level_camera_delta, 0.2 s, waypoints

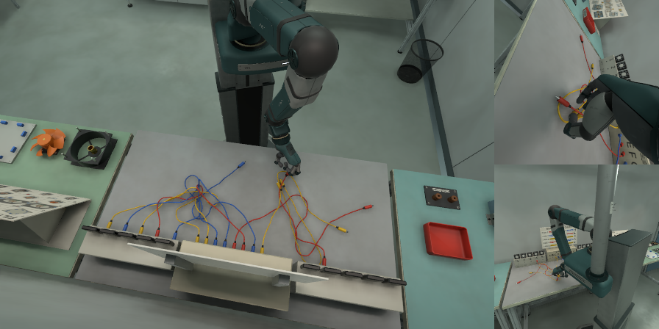R 132 908 421, -23 94 -24, 73 0 -69, 14, tips 17 26 107, 17 67 108, 7 44 74. Base. Camera 943, -1 90 44, 100 1 0

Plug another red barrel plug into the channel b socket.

R505506496497494502501t500500500i499500500m500500500 B500500500
